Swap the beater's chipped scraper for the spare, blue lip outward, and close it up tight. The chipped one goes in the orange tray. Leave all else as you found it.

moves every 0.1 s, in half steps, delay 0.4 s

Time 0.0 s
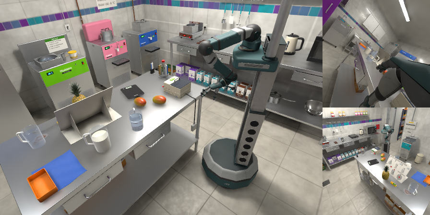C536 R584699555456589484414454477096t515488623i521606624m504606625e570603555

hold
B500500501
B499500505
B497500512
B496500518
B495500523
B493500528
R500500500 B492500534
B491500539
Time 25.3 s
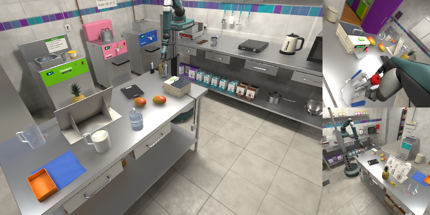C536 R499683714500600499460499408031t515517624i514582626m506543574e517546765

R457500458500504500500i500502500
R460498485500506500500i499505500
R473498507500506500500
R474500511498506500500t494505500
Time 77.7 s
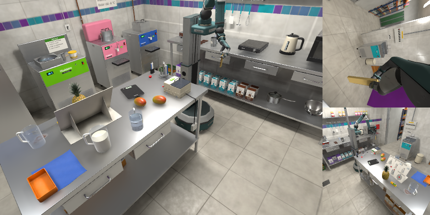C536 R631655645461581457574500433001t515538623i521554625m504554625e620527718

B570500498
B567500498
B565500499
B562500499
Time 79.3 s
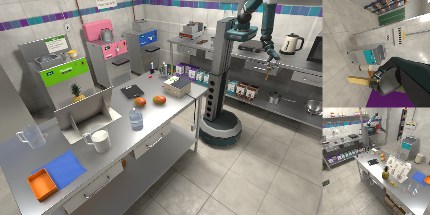C536 R701655577460581457573500432001t515538623i521554625m504554625e693527648

B509500489
B515500480
R502502496 B521499471
B526499463
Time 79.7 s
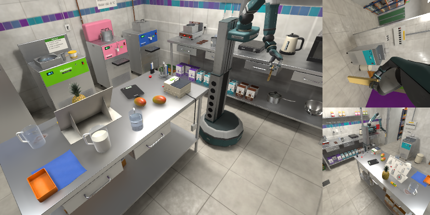C536 R702655576460581457573500432001t515538623i521554625m504554625e695527646

R498500500500500500500 B532499457
R498500500 B537498451
B542498443
R501502496 B546497438
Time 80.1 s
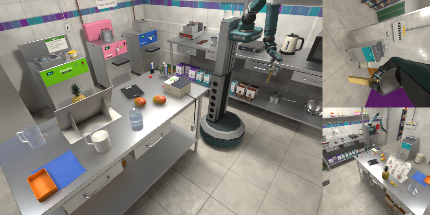C536 R696655568457581461567500426001t515538623i521554625m504554625e695527638

B550497433
B554496428
R498500498 B556496425
B559496422
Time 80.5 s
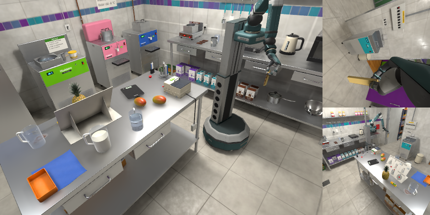C536 R686655555451581467556500417001t515538623i521554625m504554625e695527627

B560495421
B562495417
B562495418
B563495418
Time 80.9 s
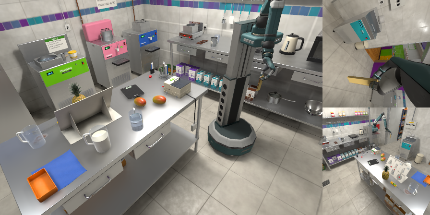C536 R663655537445581480534500406001t515538623i521554625m504554625e688527602

B561495418
R498500502 B560495419
B559495422
B557496426
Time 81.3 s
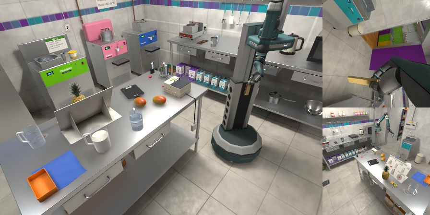C536 R636655524442581495509500400001t515538623i521554625m504554625e677527581

B553496430
B549496434
B546496439
R500500502 B541497447
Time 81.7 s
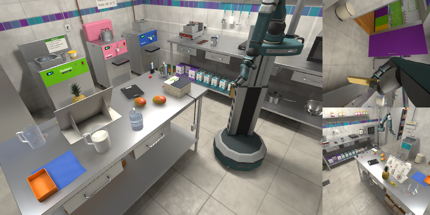C536 R611655520442581507488500401001t515538623i521554625m504554625e666527569

B537497453
B531498460
R502498502 B526498467
B520499475
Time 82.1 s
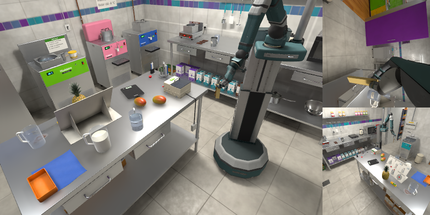C536 R588655520444581519468500405001t515538623i521554625m504554625e650527557

Rt505539477i498472483m501483490 B515499483
R502500498 B509499490
B505499495
R502498502m499485491 B512499495
